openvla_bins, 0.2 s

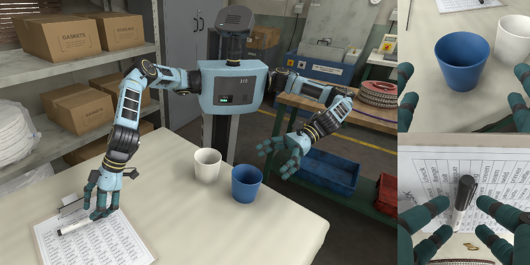R -288 216 641, -40 90 16, 68 41 -61, 27, tips 19 -22 131, 19 21 131, -19 21 131, -19 -21 131. L 235 91 730, -83 55 -8, -40 -50 77, 104, tips 19 60 131, 19 -60 131, -19 -60 131, -19 60 132. Camera 1355, 2 -84 -54

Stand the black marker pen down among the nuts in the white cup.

127 131 129 128 128 128 71 128 128 128 128 128 128 128 128 128 128 128 128 128 128 128 128 128 128 238 128 128 128 128 128 128 128 128 128 128 128 128
